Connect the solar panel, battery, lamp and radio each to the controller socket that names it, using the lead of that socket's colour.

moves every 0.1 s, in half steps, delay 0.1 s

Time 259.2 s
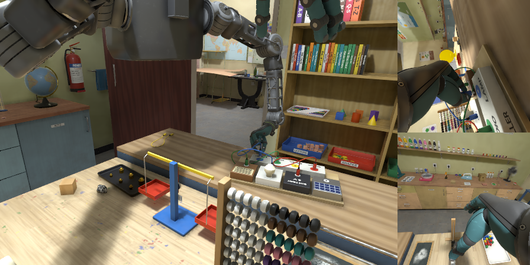C519 R531493343539589522553498415096t515488623i521606624m504606625r487607622e422499364 L572614517500553415600500500000t516463624i516441626m507455563r490457556e583499566

hold
Li501509497
hold
hold
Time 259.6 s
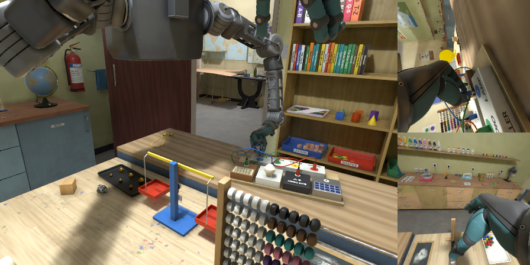C519 R531493343539589522553498415096t515488623i521606624m504606625r487607622e422499364 L572614517500553415600500501001t516463625i516441626m507455563r490457556e583499566

L502504499503500505500t501491497i501510497
L502508499504500509500
L502508499
Li502510497
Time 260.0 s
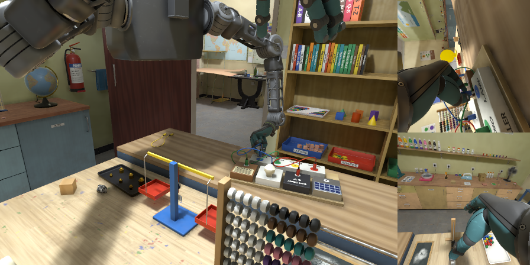C519 R531493343539589522553498415096t515488623i521606624m504606625r487607622e422499364 L573615517499554416600503501001t516463624i516441626m507455563r490457556e583500565

hold
hold
hold
hold
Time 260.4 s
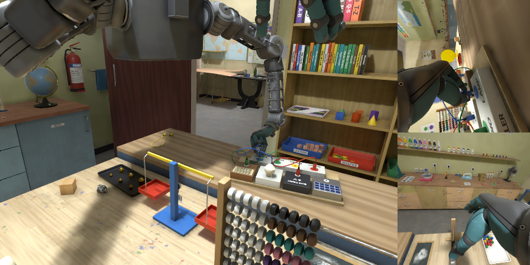C519 R531493343539589522553498415096t515488623i521606624m504606625r487607622e422499364 L573616517498555416600504501001t516463624i516441626m507455563r490457556e583500565

L500502500
L500504500
L500504500501500502500
L500506500
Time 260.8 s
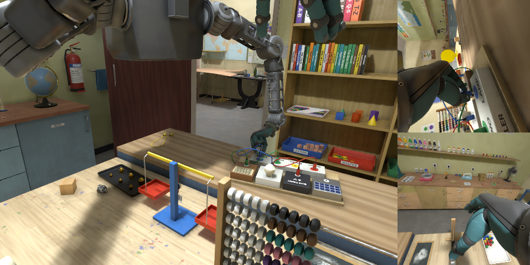C519 R531493343539589522553498415096t515488623i521606624m504606625r487607622e422499364 L573616517498555416600504501001t516463624i516441626m507455563r490457556e583501564

L500506500
L500508500
L500508500
L500508500t503489496i502512496
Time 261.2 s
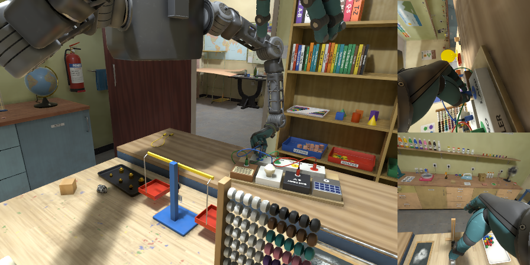C519 R531493343539589522553498415096t515488623i521606624m504606625r487607622e422499364 L573617517498555417600505501000t516463624i516441626m507455563r490457556e583502564

L501508497t504487496i502514495
L501508497t504485495i502516494
L501508497t505484494i503518493
Lt505482493i503520492
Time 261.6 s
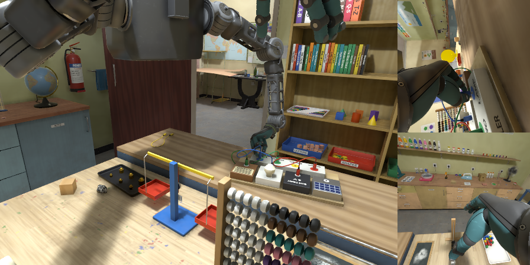C519 R531493343539589522553498415096t515488623i521606624m504606625r487607622e422499364 L573618517498555416600505501000t515462624i516441626m507455563r490457556e583503563

Lt505481493i503521492
hold
hold
hold
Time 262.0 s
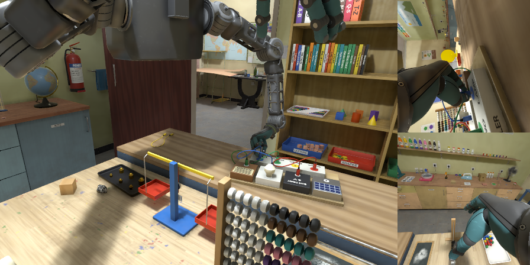C519 R531493343539589522553498415096t515488623i521606624m504606625r487607622e422499364 L573618517498555416600505501000t515462624i515441626m507455563r490457556e583503563

Lt505486495i503516494
Lt502495499i501506499
Lt500501500i500499500
Lt500503500i499497500
Lt500505500i499496499
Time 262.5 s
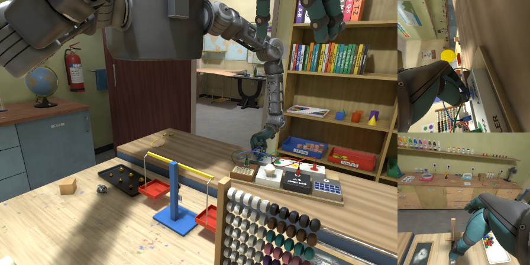C519 R531493343539589522553498415096t515488623i521606624m504606625r487607622e422499364 L573618517498555417600505501001t514463624i515439626m507455563r490457556e583503563

Lt501509500i500494499m500502503r500502504
Lt501507500i500496499m500503505r500503506
Li500498500m500501507r500503507
L500498500t500501500i500501500r500501506
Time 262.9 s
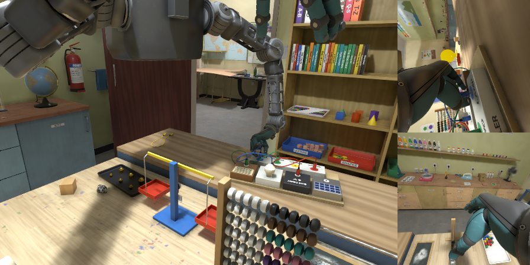C519 R531493343539589522553498415096t515488623i521606624m504606625r487607622e422499364 L573619517498555417600505501011t515471624i515434625m507458567r490459560e583504563

L500494500502502499500i500501500m500500504
L500488500504502498500m500500502
L498478496507500496500m499500502r500500501
L496470497511500495500m499500502r500500501
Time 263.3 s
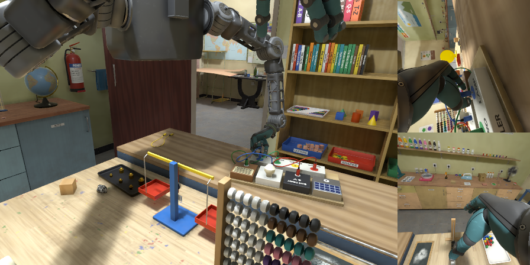C519 R531493343539589522553498415096t515488623i521606624m504606625r487607622e422499364 L573617517498556417600504500011t515472624i515434625m507457571r490460565e583502563

L497468495511500495500m500500502
L497476495509500496500m500499502
L497486495
hold
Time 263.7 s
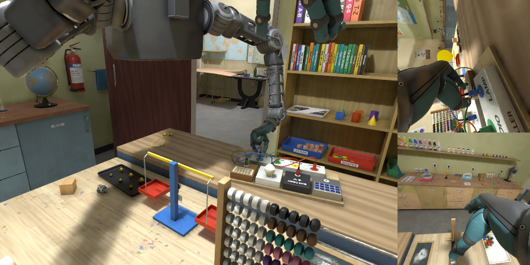C519 R531493343539589522553498415096t515488623i521606624m504606625r487607622e422499364 L572612516500562422600500500011t515472624i515434625m506457574r490460566e583494568

hold
hold
L500502496t500496500i500505500
L498502492
Lt500496500i500505500
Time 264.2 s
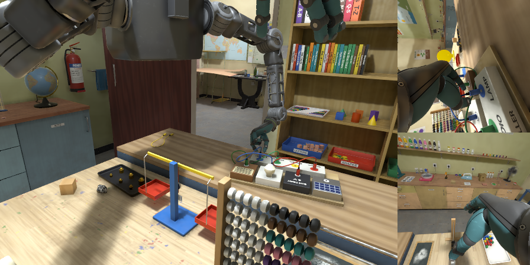C519 R531493343539589522553498415096t515488623i521606624m504606625r487607622e422499364 L572612515500562422600500500008t515470624i515437625m506457574r490460566e583493569

Lt500496500i501505500
Li501505500
Lt500497500i501505500
Lt500496500i500505500
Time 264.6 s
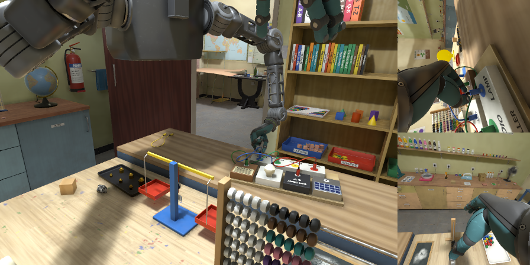C519 R531493343539589522553498415096t515488623i521606624m504606625r487607622e422499364 L572612515500562422600500500001t515466624i516443626m506457574r490460566e583493568

Li500505500
Lt500496500i501505499
Lt500499500i500503499
Lt500494498i501507497m500500499r500500499
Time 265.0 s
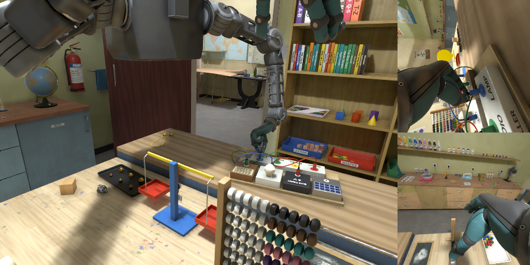C519 R531493343539589522553498415096t515488623i521606624m504606625r487607622e422499364 L572612515500562422600500500000t515464625i516446626m506457574r490460566e583493568

Lt501490496i502512496m500500497r500500497
L501502502t501487496i502514495
L502502504m500500497r500500497
L504504507m500500497r500500497
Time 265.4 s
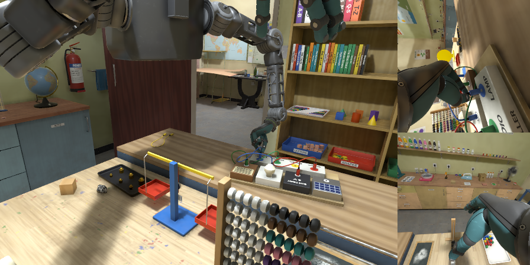C519 R531493343539589522553498415096t515488623i521606624m504606625r487607622e422499364 L572612515500562422600500500000t515463624i516447626m506456572r490460563e583494568

L502506508m500500497
L501510506m500500497r500500497
L499514503m500500497r500499497
L498516501
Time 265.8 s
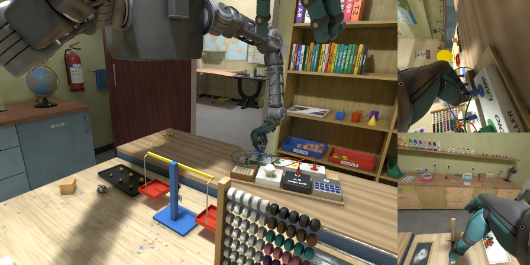C519 R531493343539589522553498415096t515488623i521606624m504606625r487607622e422499364 L572612516500562421600501500000t514462624i516446626m506456568r490460560e583494568

L496516502m500500497r500499497
L496516502
L499516503
L502516504m500499498r500499499
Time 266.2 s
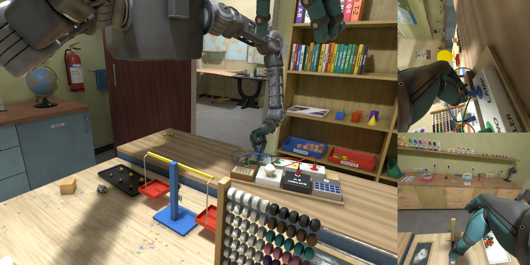C519 R531493343539589522553498415096t515488623i521606624m504606625r487607622e422499364 L571614516499561421600501500000t510461624i516446626m506456565r490458557e583495567

L504516503
hold
hold
hold
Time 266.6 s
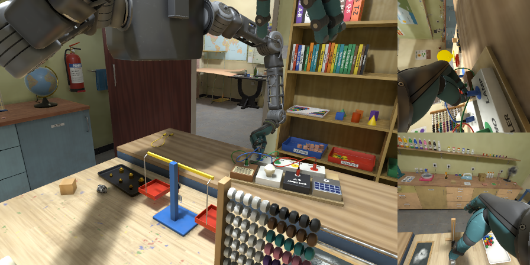C519 R531493343539589522553498415096t515488623i521606624m504606625r487607622e422499364 L572614516499561421600501500000t510461624i516445626m506455563r490457556e583496567

L504514503
L506516504
L504516503
L503516501t506493498i502511496
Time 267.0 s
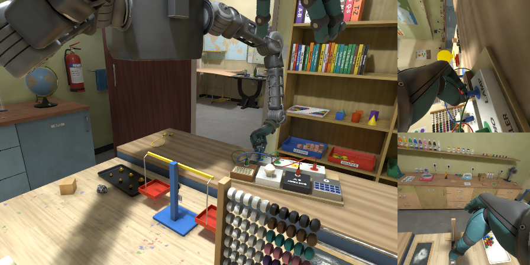C519 R531493343539589522553498415096t515488623i521606624m504606625r487607622e422499364 L572615517499561421600501500000t510461624i516445626m506455563r490457556e583496567

Lt506494499i502511497m500500501r500500502
Lm500501502
hold
L502512499t504492498i502512496m500500503r500501502
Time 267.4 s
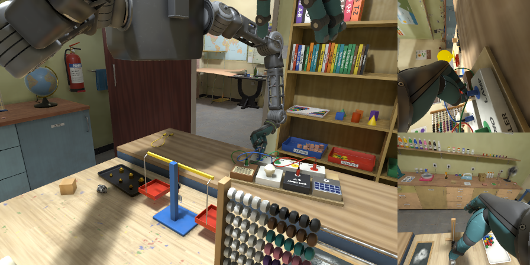C519 R532493343539589522553498415096t515488623i521606624m504606625r487607622e422499364 L572615517499561421600501500000t511462624i516445626m506456565r490457557e583497567

L502508499
L502506499
L502502499
L504500498
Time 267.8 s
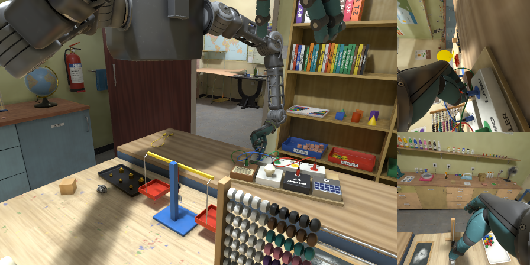C519 R531493343539589522553498415096t515488623i521606624m504606625r487607622e422499364 L572615517499562421600501500000t512462624i516445626m506456567r490458559e583496567

hold
Lt503490497i502513496m500500499
Lt503489496i502514495r500499499
Lt504487496i503516495m500500498r500499498
Lm500500498
Lt503493498i502509497m500500501r500501501
Lt502503499i499496499m500501505r500501505
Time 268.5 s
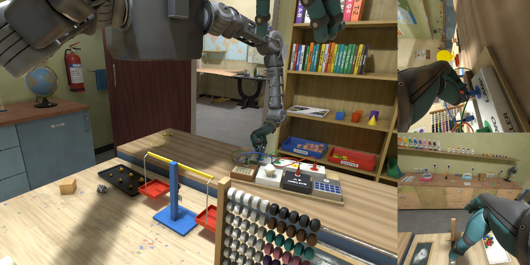C519 R531493343539589522553498415096t515488623i521606624m504606625r487607622e422499364 L572614516500562421600501500000t513462624i517446626m506455565r490457557e583496567

Lt502510500i498488499m500500506r500503507
L503502501t502511500i498487499m500500506r500501507
Li498489499m500500505
Lt500503500i499496500
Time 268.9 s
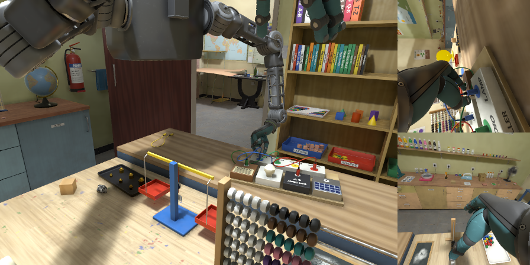C519 R531493343539589522553498415096t515488623i521606624m504606625r487607622e422499364 L573614516500562422600500500011t515471624i515435625m506456572r490460565e583496567

Li500501500
hold
L500494504
L501488511
L504476521
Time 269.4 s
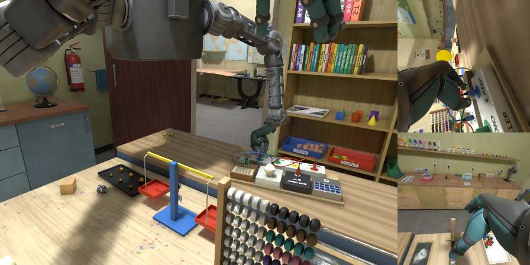C519 R531493343539589522553498415096t515488623i521606624m504606625r487607622e422499364 L573614517500562422600500500013t515473624i515434625m506456574r490459566e583495568

L504466525502500499500
L496462529507502496500
L488464530515506495500
L471470530528510493500
